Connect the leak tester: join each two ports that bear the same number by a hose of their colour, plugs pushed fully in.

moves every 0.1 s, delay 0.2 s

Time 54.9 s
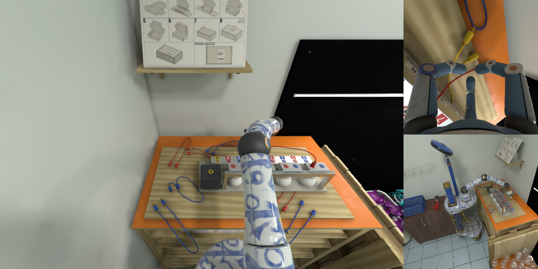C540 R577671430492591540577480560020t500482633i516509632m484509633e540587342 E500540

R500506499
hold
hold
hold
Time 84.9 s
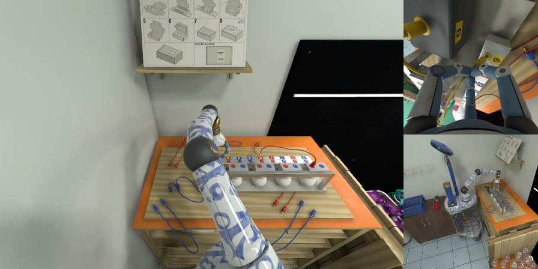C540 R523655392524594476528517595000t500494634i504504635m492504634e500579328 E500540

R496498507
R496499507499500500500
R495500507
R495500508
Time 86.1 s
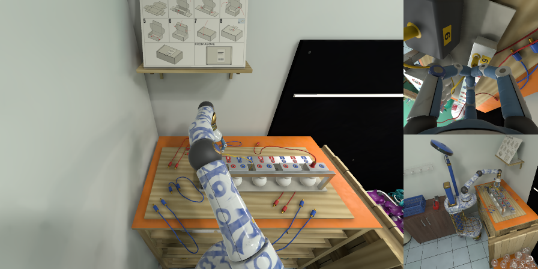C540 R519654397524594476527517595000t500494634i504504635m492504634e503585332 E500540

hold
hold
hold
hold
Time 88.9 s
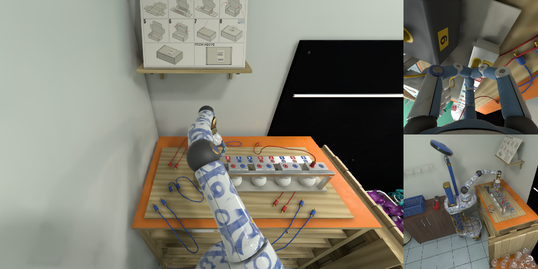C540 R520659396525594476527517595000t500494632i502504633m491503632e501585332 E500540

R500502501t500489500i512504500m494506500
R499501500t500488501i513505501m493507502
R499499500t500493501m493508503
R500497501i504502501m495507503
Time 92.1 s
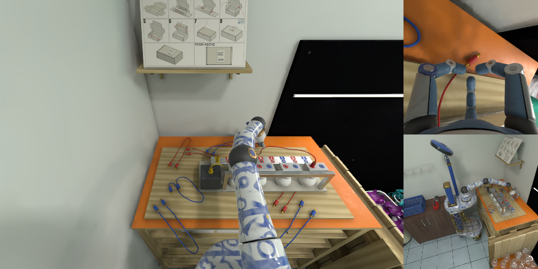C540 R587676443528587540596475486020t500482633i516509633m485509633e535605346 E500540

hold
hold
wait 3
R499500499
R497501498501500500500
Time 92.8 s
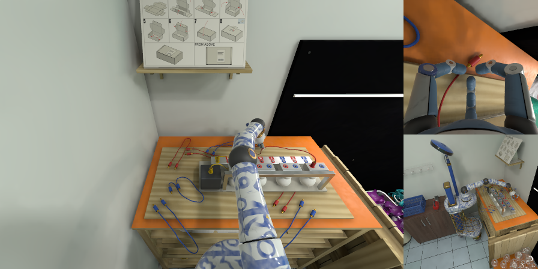C540 R587677443528587540596475487020t500482633i516509633m485509633e535605346 E500540

R496502497
R495502497
R496503498
R498505499
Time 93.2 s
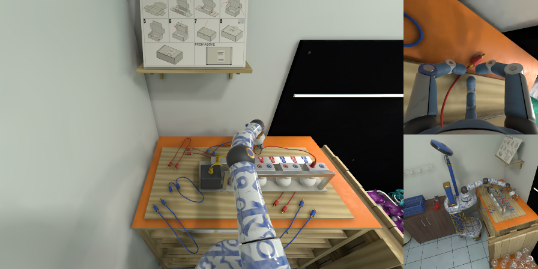C540 R585678442528587541596475486020t500482633i516509633m485509633e533604346 E500540

R500505500501500499500
R501504500
R500503499500500500500
R500503499
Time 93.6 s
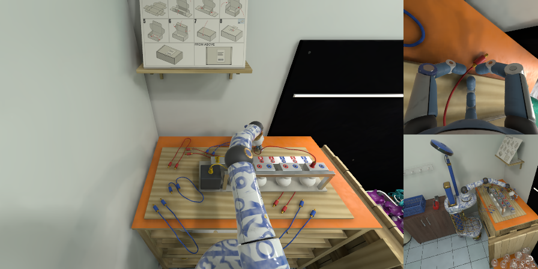C540 R585680442529586542596475486020t500482633i516509633m485509633e532604346 E500540

R500503500
R500503500
R500504500
R500499500m499499500
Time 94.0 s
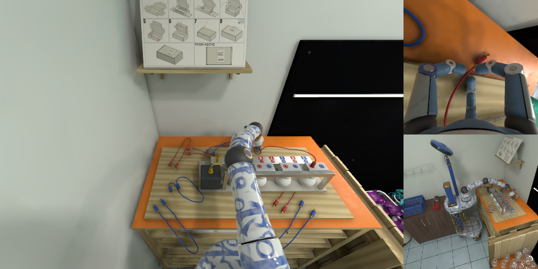C540 R585681442529586541596475486020t500482633i516509633m486510632e532605346 E500540

hold
hold
hold
hold
hold
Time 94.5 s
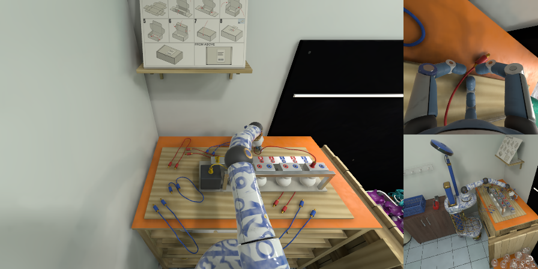C540 R585681442529586541596475486020t500482633i516509633m485509632e532605346 E500540

Rt500505500i496498500m504498500
Rt500502499i497498498m503499499
Rt500504498i494496496m506497497
Rt500499500i499500500m500499500
Rt500502499i497499499m502498499
Rt500500501i500500502m499500502
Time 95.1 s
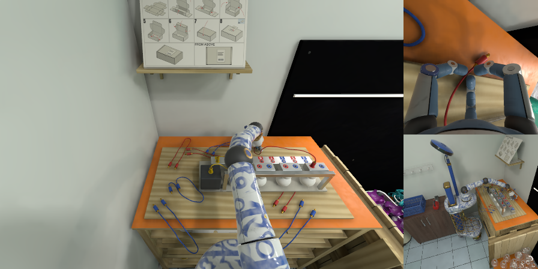C540 R585681442529586541596475486010t500486631i511506630m489507631e532605346 E500540

Rt500501500i499499500m501500500
Rt500503499i496497498m505498498
R500500500t500501501i501500501m500501501
R500501500
R501502500t500499501m497501502
hold
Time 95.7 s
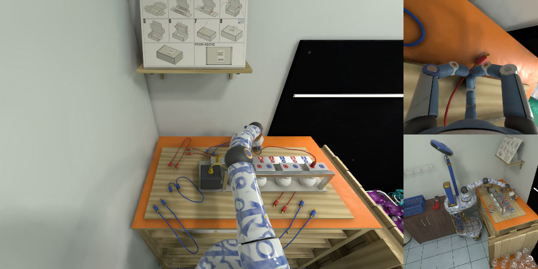C540 R585681442529586541596475486007t500488632i510505631m491506631e532605346 E500540

R500501500t500505500i496498500m504498500
hold
Rt500505500i495498500m504497500
Rt500505500i496498500m504497500
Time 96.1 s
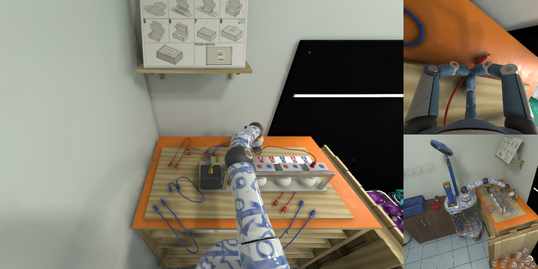C540 R585681442529587541596475486003t500491633i509505633m492505632e532605346 E500540

Rt500505500i495497500m504497500
Rt500506499i495497499m504497499
R500499501t500507499i494496499m505496499
R500497501i493496498m506496499
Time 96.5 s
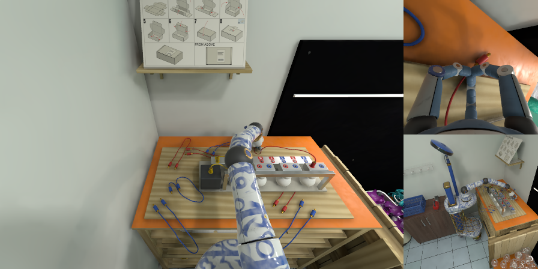C540 R585681442529587541596475486000t500494635i507504635m494505634e532605346 E500540

R501492500t500504497i496497496m503497497
R500486500t500507494i492495493m507495494
R500482500t500510492i488493490m510493491
R500481500t500512492i486492489m512492490
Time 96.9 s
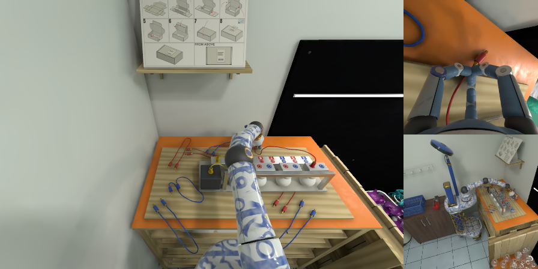C540 R585678442529586541596475486000t500494636i507505636m494505635e532603346 E500540

R500485499i486491489
R500492499
Rt500511491m512491489
Ri486491488
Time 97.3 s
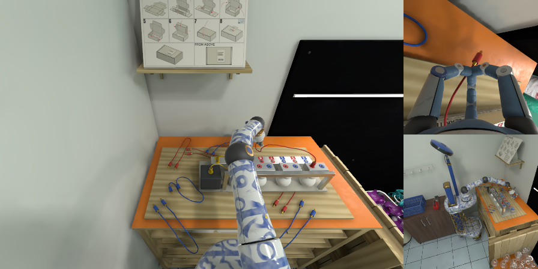C540 R585672442529586541596475486000t500495636i507505636m494505635e532600345 E500540

Rt500512491m513491489
R500500500
hold
hold
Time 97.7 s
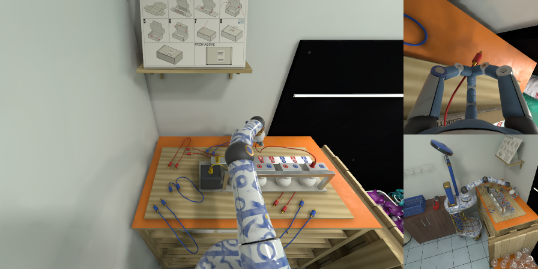C540 R585672442529586541596475486000t500495636i507505636m495505635e532600345 E500540

hold
R500500500
hold
Rt500502497i497497497m501497498
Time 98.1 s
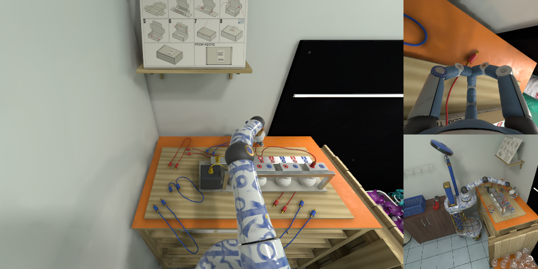C540 R585672442529586541596475486000t500496635i506505636m495505635e532600345 E500540

Rt500500497
Rt500501497
Rt500504496i494496495m505496496
hold
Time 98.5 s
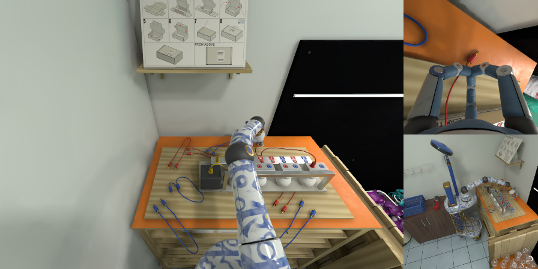C540 R585672442529586541596475486000t500493634i507504635m494504634e532600345 E500540

hold
hold
hold
hold
Rt500504497i495497496m504497497
hold
hold
hold
Rm504498497
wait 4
Ri495497496
Rt500503497m504498497
hold
R506497498503504502500
R514492495506509505500t500504497i495497496m504498497
R525485490511516510500
R537478486517524515500
R543473483519528519500
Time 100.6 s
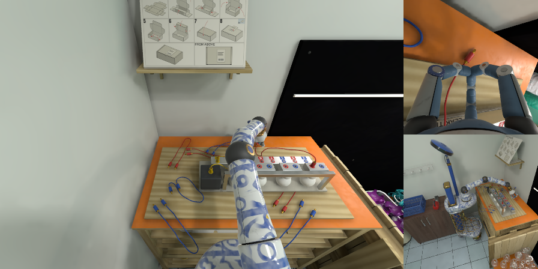C540 R589669441528585544595481476000t500493634i507504635m494504634e533595344 E500540

R546470481519529522500e523471489
R544465480518528523500
R541460479516527524500
R532454479511523524500
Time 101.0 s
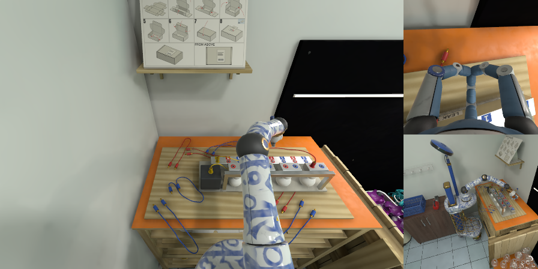C540 R608657434524579556576520439000t500493634i507504634m494504634e543582340 E500540

R521447480504517523500t500503497
R512444478498513524500m503498497
R508446475494512525500
R507467470491513528500
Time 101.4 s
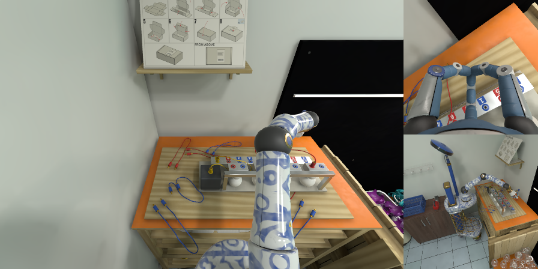C540 R620636425514579559541550423000t500493634i507503634m494504633e553572333 E500540

R508497465488516532500
R509522464485517534500
R509536463483517533500
R506541470486514526500
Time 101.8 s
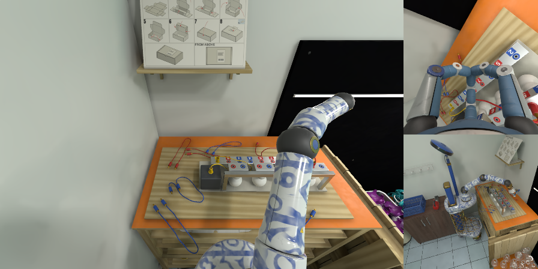C540 R623627411489588546499546411000t500493633i507503634m494504633e570576330 E500540

R503542481490508516500i496498496e521529502
R501533491494503508500
R500521497
R500509499
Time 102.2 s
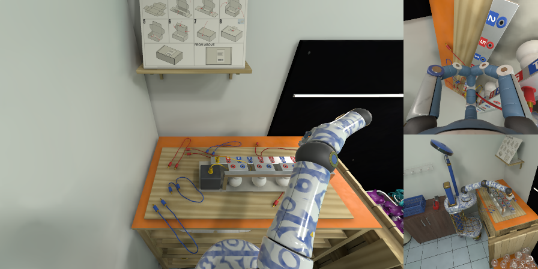C540 R625643400467588533471524407000t500493633i507503634m494504633e581588330 E500540

R499503500
hold
hold
hold
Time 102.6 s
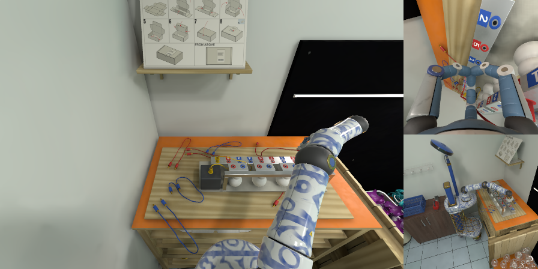C540 R625647400466588533471523407000t500493633i507504634m494504633e581588330 E500540

Rt500502498
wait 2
R500495500i497498497m502499498
R499488501501500499500t500497499i501500498m498501499
R496475504503497496500t500491500i507504499m492505500
R491463509505492491500t500488500i510506500m489506500
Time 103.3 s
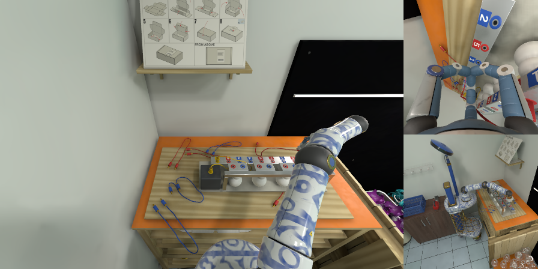C540 R624646400466588533471523407000t500492633i507503633m494504632e580587330 E500540

R483455518507485484500m491505501
R476454526508478478500t500496500i504503501
R471465532506473474500i501501500m499501500
R470479534504470473500t500501500
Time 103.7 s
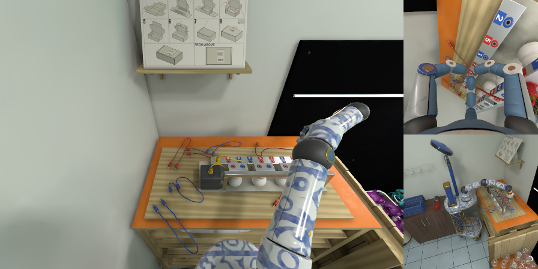C540 R619630406477590536492535407022t500481633i516509633m484510632e571577330 E500540

R470494535502469473500m501499500
R469506535501469473500e464506514
R469516535499470472500t500501500i499500500e462510514
R469524534498471472500e461513514
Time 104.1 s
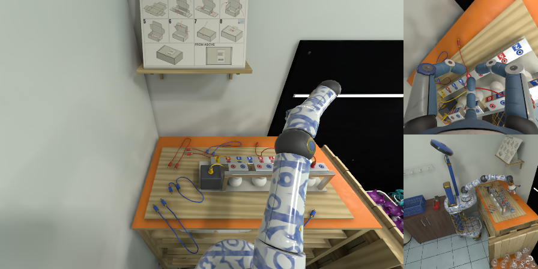C540 R607623420498593536548532418022t500481633i516509633m484510632e557577335 E500540

R473537530498474476500t500501500e463518514
R477549526497478479500e467522513
R482557521496482482500e473526512
R485558517496485485500e479530511
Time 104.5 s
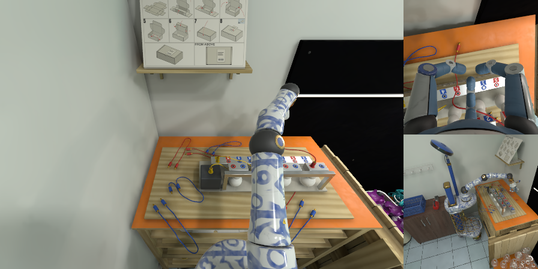C540 R595635434518591537585504447020t500482632i516509633m484509633e542585341 E500540

R486559516497487487500
R487556515497489489500
R491548510497492492500
R495538505499495495500
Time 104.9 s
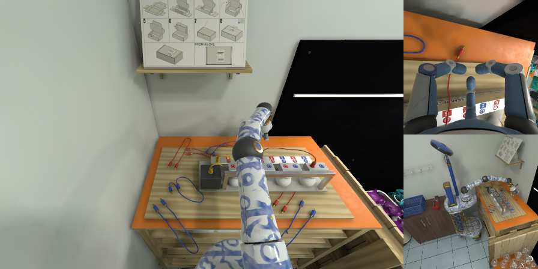C540 R588661442530588537593482468020t500482632i516509633m484509633e536599345 E500540

R498524502500498498500
R499513500
R501506500
hold
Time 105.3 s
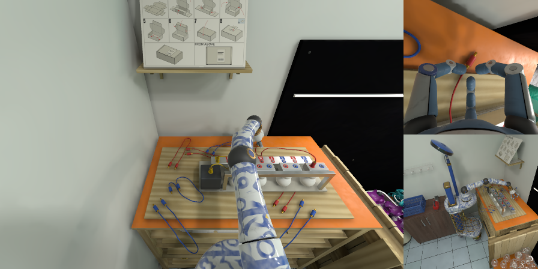C540 R586675444534587537593475474020t500482632i516509633m484509633e535606346 E500540

hold
hold
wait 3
R500501496498490501500
R500503492497480501500
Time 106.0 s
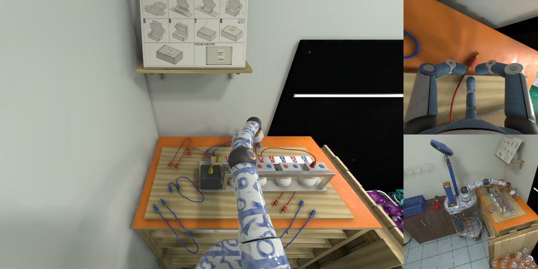C540 R586676444533587537593475474020t500482632i516509633m484509633e535607346 E500540

R500504491498476501500
R499504492499478501500
R500502495499486501500
hold
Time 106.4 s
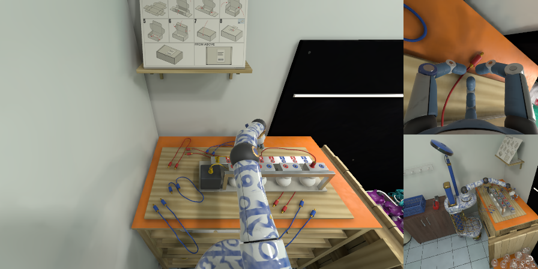C540 R586677441521588543597476502020t500482632i516509633m484509633e538597345 E500540

hold
hold
hold
hold
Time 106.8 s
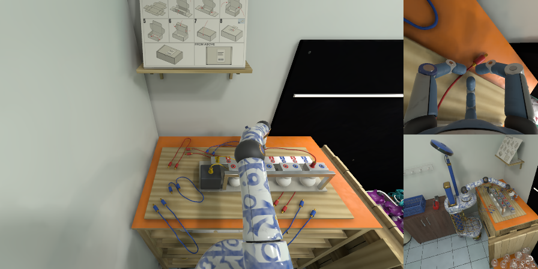C540 R585678441517588544597477510020t500482632i516509633m484509633e539596345 E500540

R500502500
R500504500
R500504500
R500504499
R500503499
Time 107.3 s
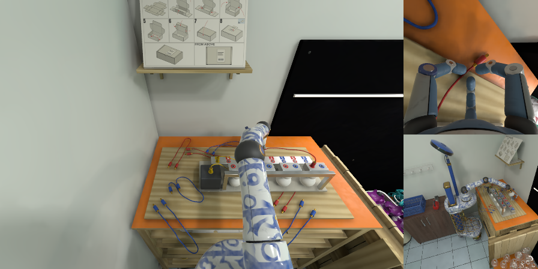C540 R585679440517588544597477510020t500482632i516509633m484509633e540597345 E500540

R500503500e497504501
R500503501
R500503500
R501503499
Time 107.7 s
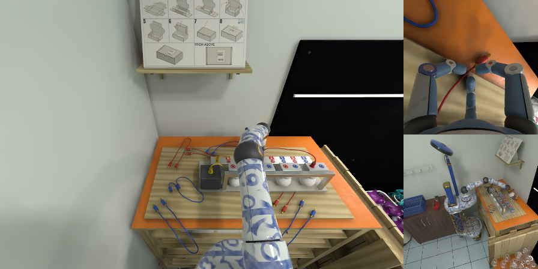C540 R585681441517588544597477510020t500482632i516509633m484509632e539599345 E500540

R500500500
hold
hold
Rm500499500
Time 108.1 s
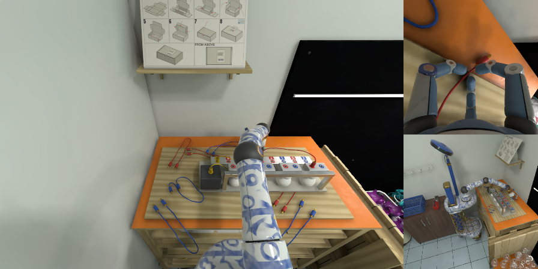C540 R585681441517588544597477510019t500483632i516509633m485509632e539599345 E500540

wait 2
Rt500504500i496498500m504498500
Rt500501500i497498499m502499499
Rt500503498i496497497m504498497
Rt500503498i495497497m505497497
Rt500500501i500500501m500500501
Rt500499501i501501501
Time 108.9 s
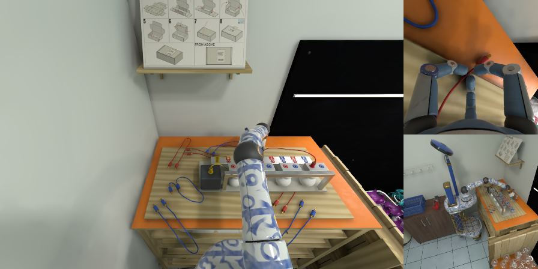C540 R585681441517588544597477510012t500486631i512507631m488507631e539599345 E500540

Rt500502499i497499499m502499499
Rt500500501i500500501m500500501
Rt500502500i497498499m503498499
R500500499t500500501i502501502m499501502
R501501499
R500501500
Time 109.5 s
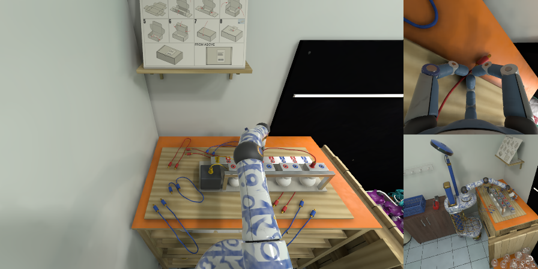C540 R585681440517588544597477510007t500487632i510506631m490506631e539599345 E500540

Rt500504500i496498500m504498500
R500501500
Rt500504500m504497500
Rt500504500i496497500m504497500
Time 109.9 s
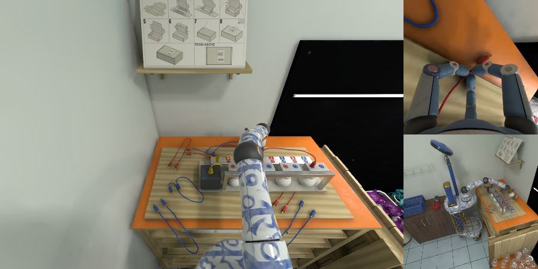C540 R585681440517588544597477510004t500490632i508505633m492505632e539599345 E500540

Rt500504500i496497500m504497500
Rt500505500i495497500m504497500
Rt500506500i494497499m505496499
Rt500501499i493496498m506496499
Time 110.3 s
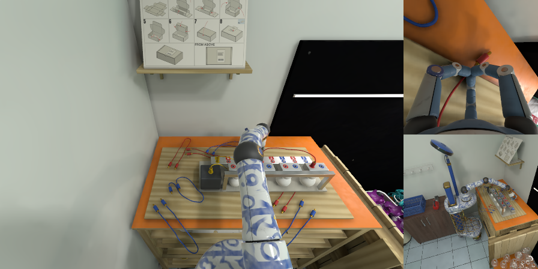C540 R585681440517588544597477510000t500492634i507504634m494504634e539599345 E500540

Rt500504497i495497496m504497496
Rt500507495i491495492m508495493
Rt500510493i488494489m511493490
Rt500510493i487493489m512492490
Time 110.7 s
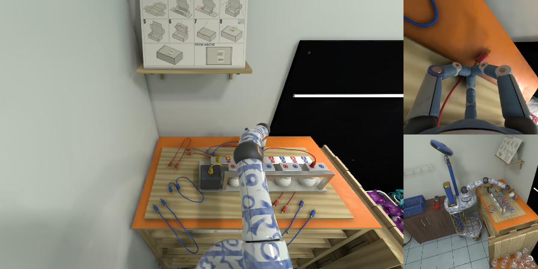C540 R585681440517588544597477510000t500493634i506503635m494504635e539599345 E500540

Rt500510493
hold
R500500501
R500497501
R500492497
R498486491t500508495i490494492m510493493
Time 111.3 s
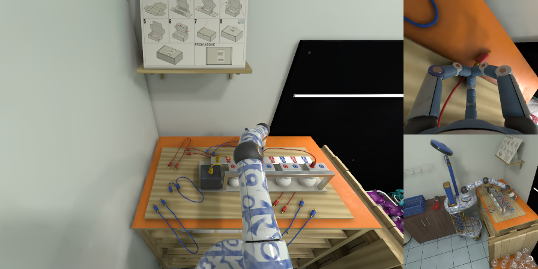C540 R585681440517588543597477510000t500493634i506503635m494505634e539599345 E500540

R496481485t500506496i493496494m507495494
R495480478
R495483479i492495494m508494494
R497491488t500507495i491495493m509494493
